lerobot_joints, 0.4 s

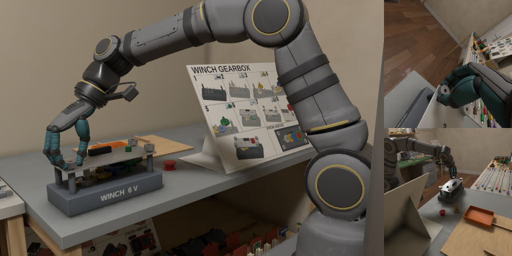R joints -16 19 8 88 34 60 -77, 446 267 100, 0 -1 -100, 7 100 -1, 16, tips 13 25 105, 20 53 105, 5 53 105. Torso joints 386. Base. Camera -160 508 290, 73 -65 -20, -67 -75 -1
{"j1.pos": -15.7, "j2.pos": 19.0, "j3.pos": 8.3, "j4.pos": 87.6, "j5.pos": 34.5, "j6.pos": 60.1, "j7.pos": -76.9, "grip.pos": 19, "thumb_x.pos": 13.0, "thumb_y.pos": 25.2, "thumb_z.pos": 104.6, "index_x.pos": 20.2, "index_y.pos": 53.3, "index_z.pos": 104.8, "middle_x.pos": 5.3, "middle_y.pos": 53.2, "middle_z.pos": 105.4, "t1.pos": 386.4, "forward.pos": 0.0, "left.pos": 0.0, "turn_left.pos": 0.0}

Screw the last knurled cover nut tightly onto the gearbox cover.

{"j1.pos": -24.1, "j2.pos": 8.3, "j3.pos": 4.0, "j4.pos": 101.4, "j5.pos": 23.0, "j6.pos": 38.2, "j7.pos": -39.0, "grip.pos": 1, "thumb_x.pos": 13.6, "thumb_y.pos": 37.7, "thumb_z.pos": 101.1, "index_x.pos": 19.2, "index_y.pos": 48.8, "index_z.pos": 103.3, "middle_x.pos": 5.3, "middle_y.pos": 46.3, "middle_z.pos": 102.4, "t1.pos": 386.3, "forward.pos": 0.0, "left.pos": 0.1, "turn_left.pos": 0.0}
